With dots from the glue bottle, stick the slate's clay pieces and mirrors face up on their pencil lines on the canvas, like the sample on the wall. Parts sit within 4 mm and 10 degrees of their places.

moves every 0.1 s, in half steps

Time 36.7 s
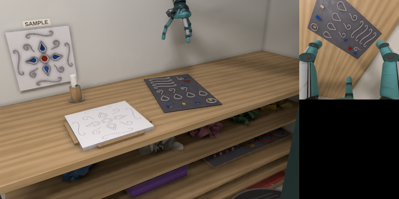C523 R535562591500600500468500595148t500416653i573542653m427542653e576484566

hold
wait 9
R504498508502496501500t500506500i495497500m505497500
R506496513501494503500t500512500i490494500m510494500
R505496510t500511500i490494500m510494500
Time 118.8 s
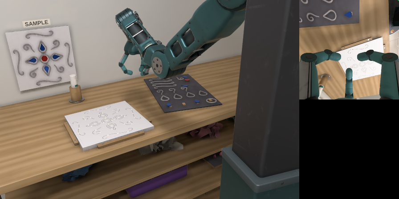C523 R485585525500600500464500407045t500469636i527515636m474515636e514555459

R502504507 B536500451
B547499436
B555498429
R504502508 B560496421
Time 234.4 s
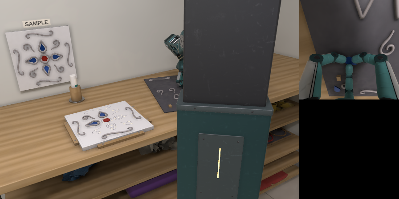C523 R542626589500600500404500527017t500483636i514508637m486508637e542554532

hold
hold
R500488500
R499476497500498500500
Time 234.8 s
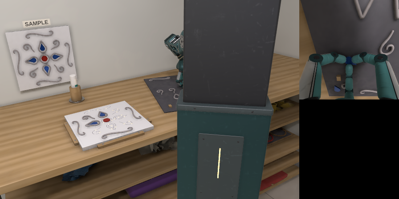C523 R542625589500600500404500527017t500482636i514508637m486508636e542554532

R487466489500490500500
R472464476501478498500
R446472453500456500500
R423484431500438500500
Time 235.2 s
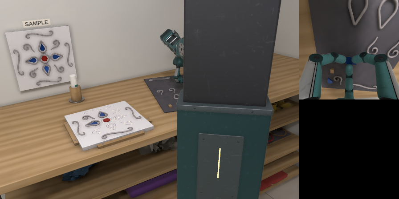C523 R535619584500600500400500509017t500482636i514508637m486508636e539562523

R411492417500430500500
R409498412500426500500
R411500412500426500500
R415502412500428500500
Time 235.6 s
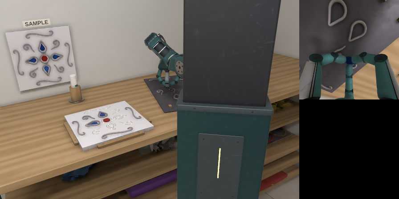C523 R516617566500600501410500456017t500482636i514508637m486508636e535573504

R416502408500428500500
R417500406497428501500
R419500405497430501500
R422500403499432502500
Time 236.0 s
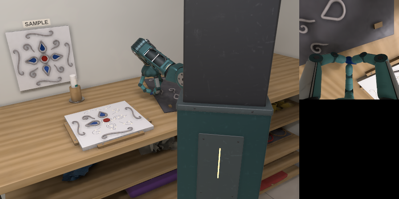C523 R497618545500600500446500416017t500482636i514508637m486508636e535578489

R424502402499434502500
R428500399499436502500
R430500398498436499500
R432500398498438499500
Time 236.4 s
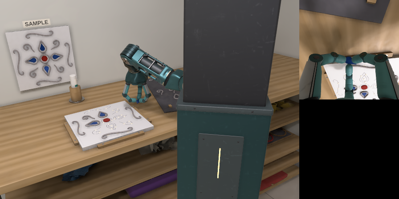C523 R481618523501600501492501400017t500482636i514508637m486508636e536580479

R433502396497442501500
R436502393497444501500
R439502394499448502500
R443502402499452502500
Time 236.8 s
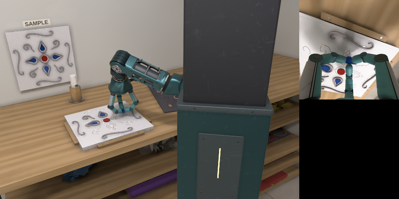C523 R467618501501600501535501406017t500482636i514508637m486508636e535580473

R455506418497462501500
R466512436497472501500
R479516460497482501500
R490516480
